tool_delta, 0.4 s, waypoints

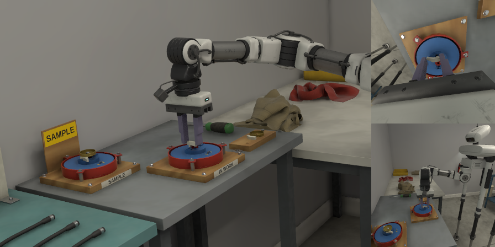R -24 444 1493, 0 100 1, -81 0 59, 32. Base. Camera 526, -2 26 97, 100 9 0

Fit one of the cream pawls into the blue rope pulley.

R500499506499501499496 B500500500
